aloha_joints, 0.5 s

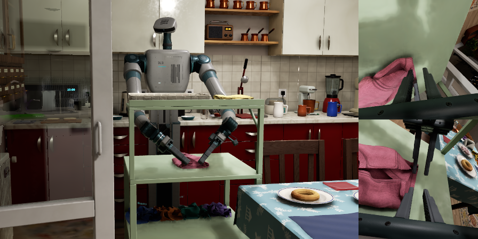R joints 48 2 -16 35 -116 65 -109, 805 -26 839, 25 73 -63, 93 1 37, 26. L joints 48 11 -38 44 76 -57 83, 804 54 839, 28 -67 -69, 93 0 38, 26. Torso joints 835. Base. Camera 2793 -467 1301, -97 20 -12, 20 98 1
[0.841, 0.196, -0.665, 0.771, 1.335, -1.001, 1.444, 0.20, 0.833, 0.043, -0.278, 0.617, -2.026, 1.127, -1.896, 0.20, 0.835, 0.000, 0.000, 0.000]

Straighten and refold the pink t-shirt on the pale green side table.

[0.751, 0.344, -0.713, 1.186, 1.233, -0.977, 1.697, 0.20, 0.659, 0.119, -0.287, 1.121, -2.140, 1.214, -1.646, 0.20, 0.834, 0.000, 0.000, 0.000]
